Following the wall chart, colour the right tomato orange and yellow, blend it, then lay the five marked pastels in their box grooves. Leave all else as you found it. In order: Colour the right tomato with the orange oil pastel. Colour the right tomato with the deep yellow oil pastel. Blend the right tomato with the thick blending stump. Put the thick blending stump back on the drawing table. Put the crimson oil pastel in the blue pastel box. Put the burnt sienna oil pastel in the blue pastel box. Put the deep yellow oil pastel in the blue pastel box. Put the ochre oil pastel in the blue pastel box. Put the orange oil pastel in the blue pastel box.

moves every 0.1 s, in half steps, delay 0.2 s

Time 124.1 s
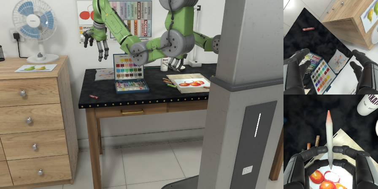C523 R547612619477597512558503581007t518488629i518511629m482511630r482488629e597555543 L431568557474590536432456559112t518564647i518436647m482436647r482564647e496556494

B545539501
B541535501
B535531501
B527524501
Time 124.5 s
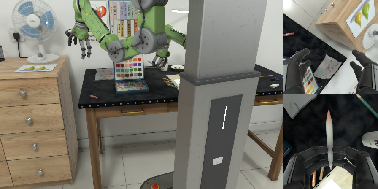C523 R523612632477597512558503581007t518488629i518511629m482511630r482488629e574555556 L407568569474590536432457559112t518564647i518436647m482436647r482564647e473556506

B520517500
B512510500
hold
hold
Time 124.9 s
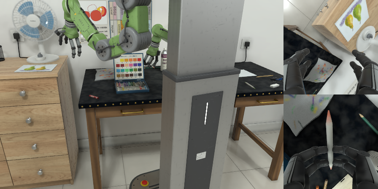C523 R511612638478597512558503581007t518488629i518511629m482511630r482488629e563555561 L396568574474590536432457559112t518564647i518436647m482436647r482564647e462556511

hold
hold
hold
R494508501497486496500
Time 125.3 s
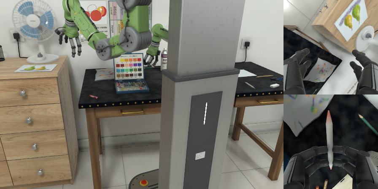C523 R512612637477597512558503581007t518488629i518511629m482511630r482488629e563555562 L397567574474589536432456559112t518564647i518436647m482436647r482564647e462556511

R490516501497472490500
R490518499496466488500
R490518499497464490500
R490518499499464490500
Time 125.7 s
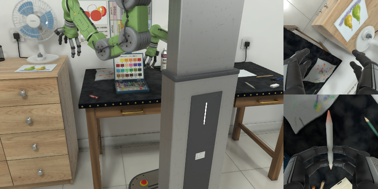C523 R510615638481598506544502590007t518488629i518511629m482511630r482488629e560553566 L396568574474590536432457559112t518564647i518436647m482436647r482564647e462556511

R490518499500466488500
R490518499500466488500
R490520499500468488500
R490530499500476488500
